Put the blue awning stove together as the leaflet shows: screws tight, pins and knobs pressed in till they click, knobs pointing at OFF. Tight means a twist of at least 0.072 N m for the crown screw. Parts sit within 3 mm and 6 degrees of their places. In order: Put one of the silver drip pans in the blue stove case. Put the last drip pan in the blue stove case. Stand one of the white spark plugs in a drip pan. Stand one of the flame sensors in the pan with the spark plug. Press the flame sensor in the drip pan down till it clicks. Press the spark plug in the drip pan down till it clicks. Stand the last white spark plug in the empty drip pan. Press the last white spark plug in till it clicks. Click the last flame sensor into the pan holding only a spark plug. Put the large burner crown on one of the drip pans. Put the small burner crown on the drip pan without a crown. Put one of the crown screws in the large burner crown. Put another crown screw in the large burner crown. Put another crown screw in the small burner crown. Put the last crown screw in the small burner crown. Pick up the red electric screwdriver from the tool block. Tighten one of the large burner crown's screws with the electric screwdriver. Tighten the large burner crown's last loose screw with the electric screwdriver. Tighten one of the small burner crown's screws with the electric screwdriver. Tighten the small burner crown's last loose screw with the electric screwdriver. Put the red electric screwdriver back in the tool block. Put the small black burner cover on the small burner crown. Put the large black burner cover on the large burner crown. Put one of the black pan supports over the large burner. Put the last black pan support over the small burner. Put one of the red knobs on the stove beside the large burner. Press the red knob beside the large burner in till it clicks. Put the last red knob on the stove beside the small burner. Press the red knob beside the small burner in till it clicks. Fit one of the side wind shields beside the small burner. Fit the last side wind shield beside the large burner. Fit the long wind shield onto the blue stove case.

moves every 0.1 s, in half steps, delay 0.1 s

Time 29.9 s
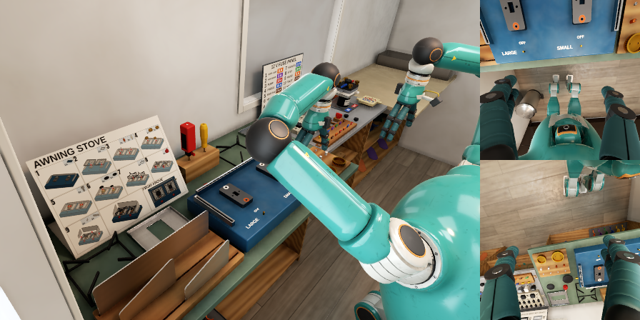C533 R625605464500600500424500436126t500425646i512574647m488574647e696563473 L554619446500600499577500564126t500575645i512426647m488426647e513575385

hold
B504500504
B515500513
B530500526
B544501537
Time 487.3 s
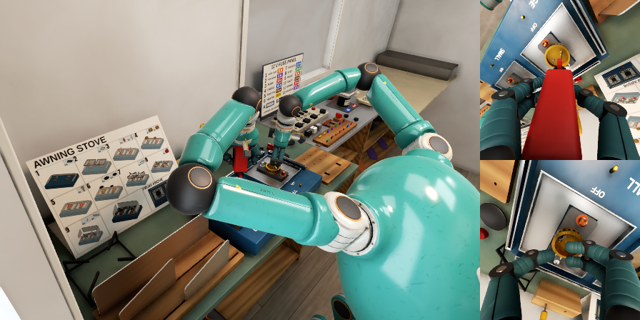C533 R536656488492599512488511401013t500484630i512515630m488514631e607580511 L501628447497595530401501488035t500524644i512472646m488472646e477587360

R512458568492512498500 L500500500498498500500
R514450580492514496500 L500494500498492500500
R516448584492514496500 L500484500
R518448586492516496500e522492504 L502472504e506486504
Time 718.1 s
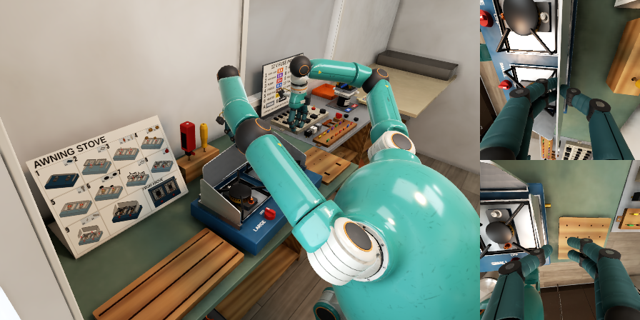C533 R555632515511599509558486580022t500480646i512519646m488519647e622588524 L501636487517598497424516563000t500506644i512493646m488493646e507591416

L498506494
L492504494
L490504492
L488502488
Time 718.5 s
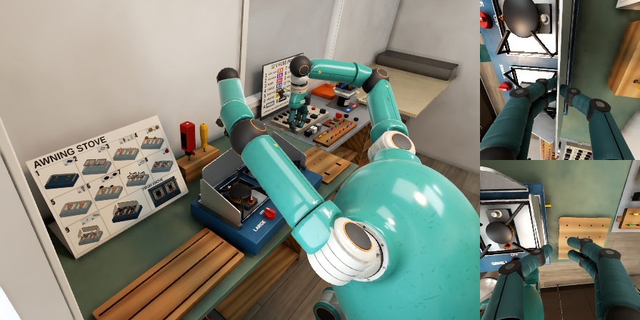C533 R555632515511599509558486580022t500480646i512519646m488519647e622588524 L501637485517598497424516563000t500506644i512493646m488493647e505590414

L488500486
L492502490498500502500
L498506498494500504500
L504512504492500504500
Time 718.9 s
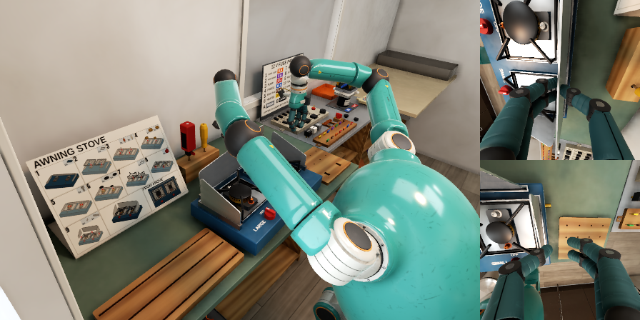C533 R555632515511599509558486580022t500480646i512519646m488519647e622588524 L499638483517598496424515563000t500506644i512493646m488493646e502590412

L504514506494500506500t500470480i500527483m500529481
L504514504494500506500
L504510504494500504500
L504510506496500504500
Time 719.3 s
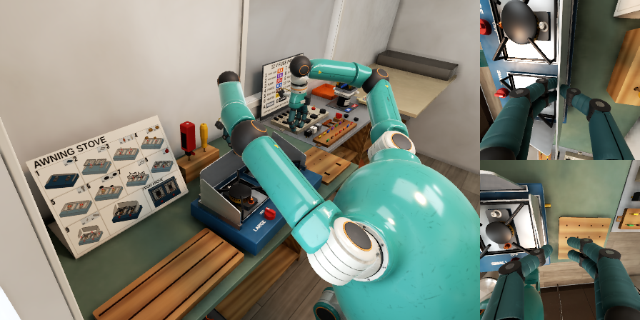C533 R555632515511599509558486580022t500480646i512519646m488519647e622588524 L500641484513599492424516563000t500506644i512493646m488493646e506592416

L502506504498500502500
L502502502
hold
hold
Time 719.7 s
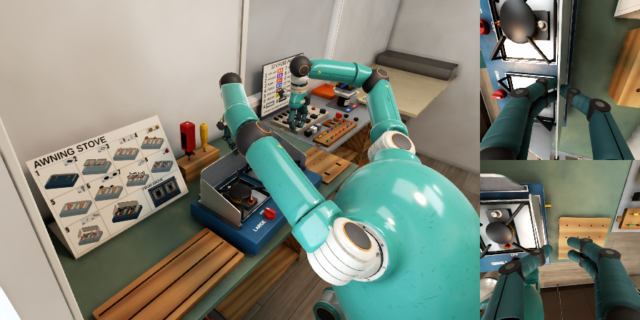C533 R555632515511599509558486580022t500480646i512519646m488519647e622588524 L500642485512599490423516562000t500506644i512493646m488493646e508594418

hold
L502498502
L502498504
L502500504
L502502502
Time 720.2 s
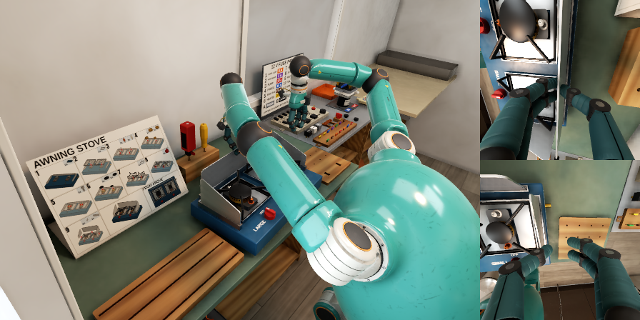C533 R555632515511599509558486580022t500480646i512519646m488519647e622588524 L501642485512599490423516562000t500506644i512493646m488493646e509594419

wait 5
Lt500474485i500524486m500525485
Lt500480489i500519489m500521488
Lt500485493i500515492m500517491
Lt500491497i500510495m500512494
Lt500494498i500507497m500509496
Lt500495499i500505498m500507497
L500504500t500497499i500503499m500505498
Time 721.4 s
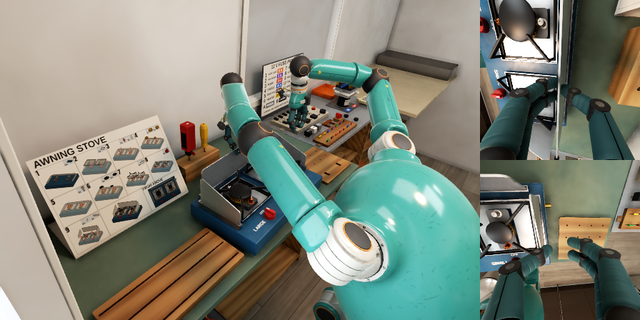C533 R555632515511599509558486580022t500480646i512519646m488519647e622588524 L501643486512599490423516562000t500508646i512492646m488493646e510594419

Lt500499499i500501499m500502499
Lt500500499i500499500m500499500
L500502500t500502500i500498500m500498500
Lt500503500i500497500m500497500
Lt500504500i500496500m500496500
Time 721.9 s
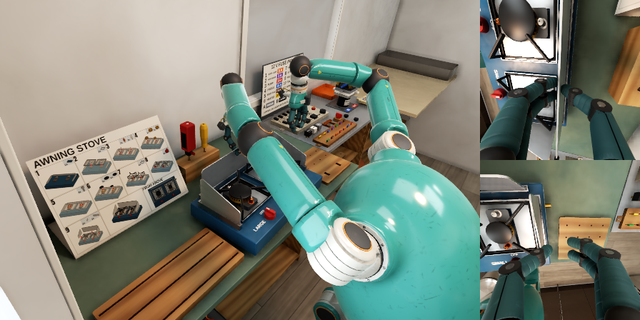C533 R555632515511599509558486580022t500480646i512519646m488519647e622588524 L501643486512599490423516562002t500510646i512490646m488491647e509594419

Lt500511500i500490500m500490500
Lt500509500i500492501
hold
hold
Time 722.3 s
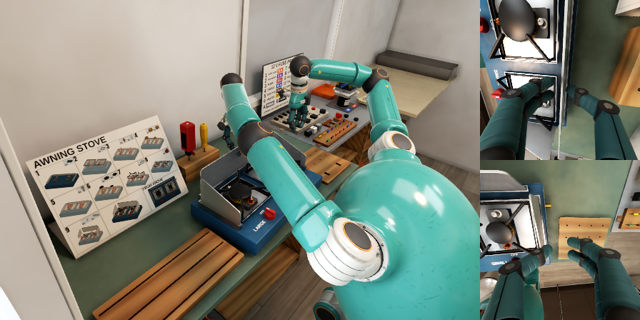C533 R555632515511599509558486580022t500480646i512519646m488519647e622588524 L501643486512599490423516562020t500519646i512482647m488483647e509594419

Li500499500
hold
L500498500
L500486500
L500472500
L502464500
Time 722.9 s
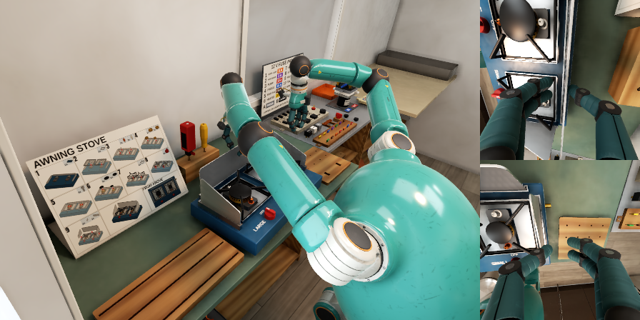C533 R555632515511599509558486580022t500480646i512519646m488519647e622588524 L501641486512599490423516562023t500520646i512481647m488481647e511593419

L502464500
L500478500
hold
hold
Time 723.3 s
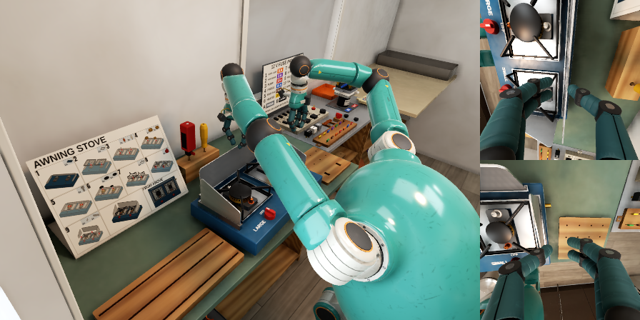C533 R555632515511599509558486580022t500480646i512519646m488519647e622588524 L501635486512599490423516562023t500520646i512481647m488481647e515593421

hold
hold
L496512502
L492526504
L492532502
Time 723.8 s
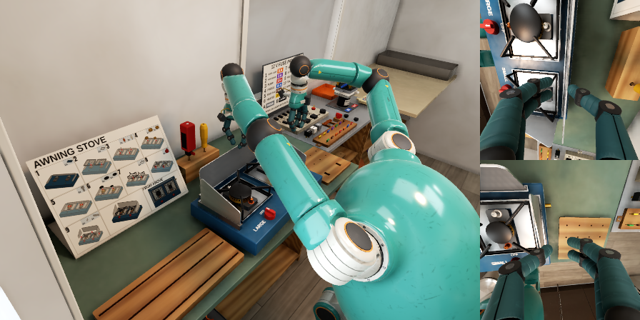C533 R555632515511599509558486580022t500480646i512519646m488519647e622588524 L501636486512599490423516562023t500520646i512481647m488481647e515593422

L498530500
L504520498
L508510494
L506502494
